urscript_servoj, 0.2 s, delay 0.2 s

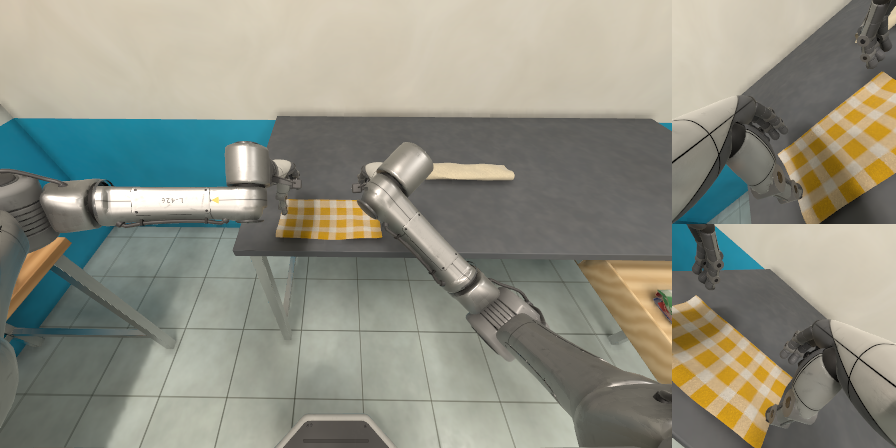R joints 35 18 -32 112 12 -93 40, 656 -85 899, 10 4 -99, 98 16 10, 73, tips 11 7 134, 25 95 135, 7 95 135, -12 96 132. L joints 65 53 -78 116 31 -67 82, 667 123 899, 10 -4 -99, -98 15 -10, 74, tips 11 -6 134, 25 -96 136, 7 -96 135, -11 -97 131. Torso joints 691. Base. Head 0 48. Camera 135 0 1387, 67 0 -75, 0 -100 0
servoj([0.6163, 0.3109, -0.5671, 1.9617, 0.2058, -1.6194, 0.6926]) # right
rq_move(77) # right
set_thumb([0.011, 0.007, 0.134]) # right
set_index([0.025, 0.095, 0.135]) # right
set_middle([0.007, 0.095, 0.135]) # right
set_ring([-0.012, 0.096, 0.132]) # right
servoj([1.1265, 0.9276, -1.3598, 2.0329, 0.5360, -1.1649, 1.4380]) # left
rq_move(72) # left
set_thumb([0.011, -0.006, 0.134]) # left
set_index([0.025, -0.096, 0.136]) # left
set_middle([0.007, -0.096, 0.135]) # left
set_ring([-0.011, -0.097, 0.131]) # left
set_torso([0.691])
set_base([0.000, 0.000, 0.0000])
set_head([-0.0009, 0.8371])

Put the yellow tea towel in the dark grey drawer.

servoj([0.4184, 0.3689, -0.6473, 2.1700, 0.0229, -1.3951, 0.6589]) # right
rq_move(58) # right
set_thumb([0.011, 0.002, 0.134]) # right
set_index([0.025, 0.100, 0.135]) # right
set_middle([0.007, 0.100, 0.135]) # right
set_ring([-0.012, 0.100, 0.132]) # right
servoj([0.9500, 0.9803, -1.3826, 2.2014, 0.0838, -1.1333, 1.5339]) # left
rq_move(51) # left
set_thumb([0.010, -0.001, 0.134]) # left
set_index([0.025, -0.101, 0.136]) # left
set_middle([0.007, -0.101, 0.135]) # left
set_ring([-0.011, -0.102, 0.131]) # left
set_base([0.000, 0.000, -0.0001])
